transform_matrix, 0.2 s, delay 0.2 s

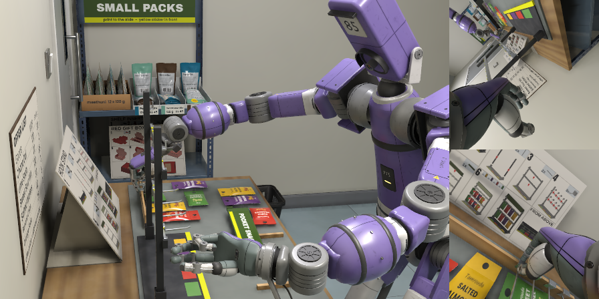R 573 -538 60, 4 -1 -100, 96 -27 4, 0, tips 15 36 124, 16 57 125, 7 44 68, -10 40 60. L 766 267 252, 99 -11 11, 10 99 11, 40, tips 15 -19 125, 24 -74 125, 7 -74 125, -10 -40 66. Base. Camera 1110 1102 757, -43 -85 -31, -89 45 2
right matrix: 0.266 0.963 0.038 0.573 0.964 -0.266 -0.012 -0.538 -0.001 0.040 -0.999 0.060; gripper: 0.000; thumb: 0.015 0.036 0.124; index: 0.016 0.057 0.125; middle: 0.007 0.044 0.068; ring: -0.010 0.040 0.060
left matrix: 0.123 0.097 0.988 0.766 0.094 0.990 -0.109 0.267 -0.988 0.106 0.113 0.252; gripper: 0.040; thumb: 0.015 -0.019 0.125; index: 0.024 -0.074 0.125; middle: 0.007 -0.074 0.125; ring: -0.010 -0.040 0.066
base: 0.000 0.000 0.000

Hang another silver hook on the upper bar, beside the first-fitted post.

right matrix: 0.266 0.963 0.038 0.573 0.964 -0.266 -0.012 -0.538 -0.001 0.040 -0.999 0.069; thumb: 0.016 0.046 0.121; index: 0.018 0.046 0.122; middle: 0.007 0.044 0.063; ring: -0.010 0.041 0.057
left thumb: 0.014 -0.019 0.124
